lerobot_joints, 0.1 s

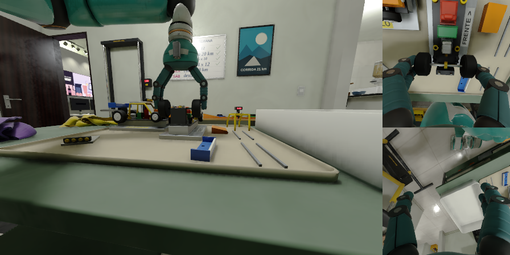R joints 37 141 39 103 -27 108 141, 291 -232 1178, 0 0 -100, 0 100 0, 126, tips 0 -75 146, 12 74 147, -12 74 147. L joints 131 91 -84 119 -69 92 -10, 439 271 947, 0 1 -100, 41 -91 -1, 105, tips 0 60 147, 12 -62 148, -12 -62 147. Torso joints 355. Base. Head 34 9. Camera 168 52 935, 82 56 -15, 56 -83 0
{"right_j1.pos": 36.7, "right_j2.pos": 141.4, "right_j3.pos": 39.3, "right_j4.pos": 103.2, "right_j5.pos": -27.1, "right_j6.pos": 108.0, "right_j7.pos": 140.7, "right_grip.pos": 100, "right_thumb_x.pos": 0.0, "right_thumb_y.pos": -74.9, "right_thumb_z.pos": 145.6, "right_index_x.pos": 11.5, "right_index_y.pos": 73.6, "right_index_z.pos": 146.7, "right_middle_x.pos": -11.5, "right_middle_y.pos": 73.6, "right_middle_z.pos": 146.7, "left_j1.pos": 131.0, "left_j2.pos": 91.3, "left_j3.pos": -84.4, "left_j4.pos": 118.7, "left_j5.pos": -69.5, "left_j6.pos": 92.1, "left_j7.pos": -10.1, "left_grip.pos": 83, "left_thumb_x.pos": 0.0, "left_thumb_y.pos": 60.3, "left_thumb_z.pos": 146.6, "left_index_x.pos": 11.5, "left_index_y.pos": -61.5, "left_index_z.pos": 147.6, "left_middle_x.pos": -11.5, "left_middle_y.pos": -61.6, "left_middle_z.pos": 147.4, "t1.pos": 355.4, "forward.pos": 0.0, "left.pos": 0.0, "turn_left.pos": 0.0, "pan.pos": 34.3, "tilt.pos": 8.7}

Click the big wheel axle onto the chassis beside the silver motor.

{"right_j1.pos": 36.7, "right_j2.pos": 141.4, "right_j3.pos": 39.3, "right_j4.pos": 103.3, "right_j5.pos": -27.1, "right_j6.pos": 107.9, "right_j7.pos": 140.7, "right_grip.pos": 100, "right_thumb_x.pos": 0.0, "right_thumb_y.pos": -74.9, "right_thumb_z.pos": 145.6, "right_index_x.pos": 11.5, "right_index_y.pos": 73.6, "right_index_z.pos": 146.8, "right_middle_x.pos": -11.5, "right_middle_y.pos": 73.6, "right_middle_z.pos": 146.8, "left_j1.pos": 130.4, "left_j2.pos": 91.4, "left_j3.pos": -85.8, "left_j4.pos": 119.6, "left_j5.pos": -70.6, "left_j6.pos": 90.3, "left_j7.pos": -10.0, "left_grip.pos": 72, "left_thumb_x.pos": 0.0, "left_thumb_y.pos": 28.7, "left_thumb_z.pos": 146.4, "left_index_x.pos": 11.5, "left_index_y.pos": -37.3, "left_index_z.pos": 149.4, "left_middle_x.pos": -11.5, "left_middle_y.pos": -35.7, "left_middle_z.pos": 149.0, "t1.pos": 355.6, "forward.pos": -0.1, "left.pos": 0.0, "turn_left.pos": 0.0, "pan.pos": 34.2, "tilt.pos": 8.7}
